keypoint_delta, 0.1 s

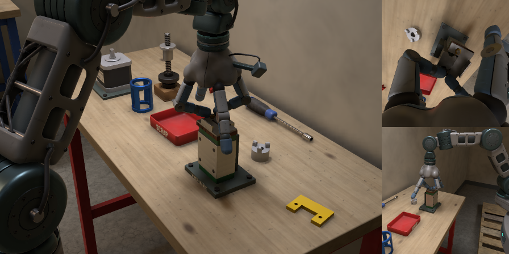R 39 456 821, 0 100 0, -98 0 -20, 4, tips 0 -11 127, 110 0 149, 0 11 127, -111 0 149. Camera 1396, 0 50 87, 100 1 0

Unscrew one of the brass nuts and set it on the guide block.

R500500499506500486496500514t500497500i504500497m500503500r496500497
